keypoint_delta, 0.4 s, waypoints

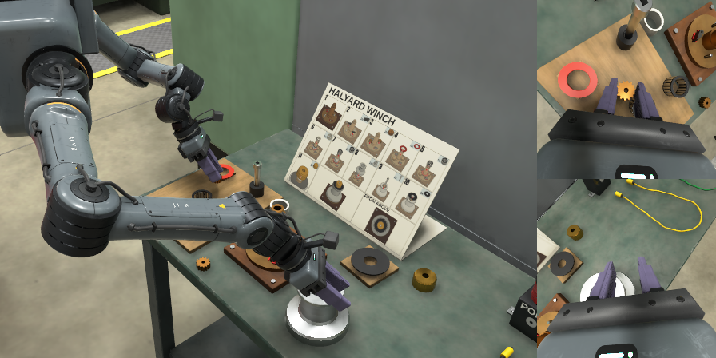R 170 893 834, 71 70 -4, -6 0 -100, 40. L -109 973 1331, 52 84 -16, -4 -15 -99, 32. Base. Camera 1050, 2 60 80, 100 -3 0

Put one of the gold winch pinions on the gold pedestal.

R500500500 L475501422503494504512482439 B500500500
